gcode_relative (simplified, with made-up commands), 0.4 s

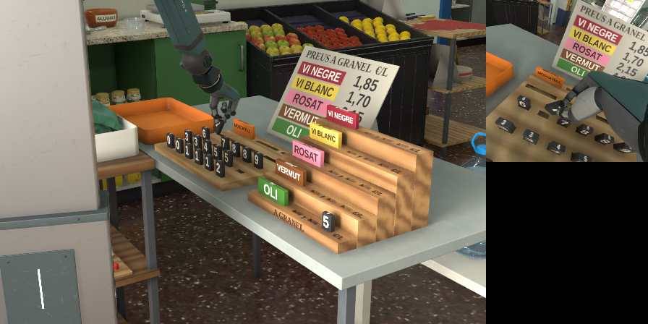R 517 -457 888, 33 13 -94, 28 -96 -3, 1, tips 15 35 124, 16 57 125, 7 44 64. Base. Camera -1323 -152 1398, 93 -18 -33, -20 -98 -1

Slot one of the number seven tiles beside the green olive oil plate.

G91 G1 X-77.9 Y-1.7 Z36.8 A-2.6 B4.0 C-0.2 S0.0
